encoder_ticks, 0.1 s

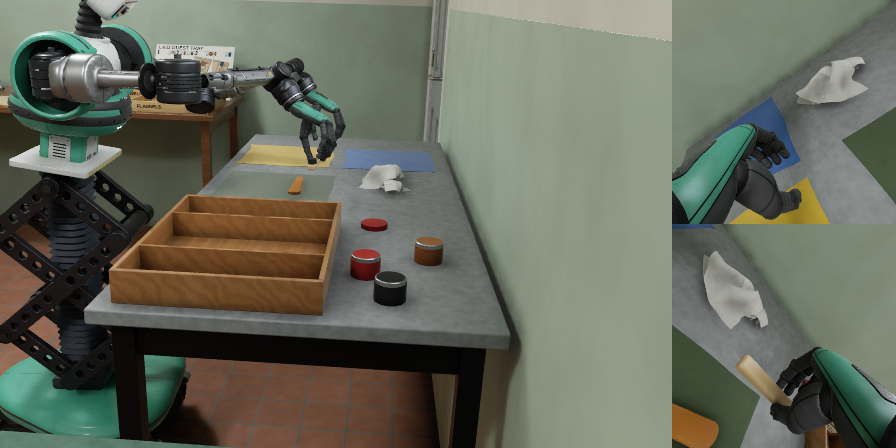R joints 100 18 -94 80 49 -86 65, 626 -59 948, 2 -29 -96, 99 -9 4, 17, tips 15 31 125, 21 63 125, 4 62 125, -13 56 121, -28 59 109. L joints 60 44 -36 87 52 -74 22, 639 269 934, 0 -10 -100, -100 6 0, 42, tips 15 -18 124, 21 -75 126, 4 -75 125, -12 -76 122, -28 -77 109. Torso joints 226. Base. Camera 681 -1731 1325, 0 95 -32, 100 1 3
3186,2252,982,2962,2611,1066,2785,17,15,31,125,21,63,125,4,62,125,-13,56,121,-28,59,109,2731,2549,1639,3032,2637,1205,2294,42,15,-18,124,21,-75,126,4,-75,125,-12,-76,122,-28,-77,109,226,0,0,2048

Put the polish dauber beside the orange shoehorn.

3186,2252,982,2961,2611,1067,2784,2,15,51,118,21,53,122,5,53,121,-13,56,121,-28,60,109,2739,2534,1631,3024,2621,1203,2309,42,15,-18,125,21,-75,126,4,-74,125,-12,-75,122,-28,-78,109,226,-6,11,2042
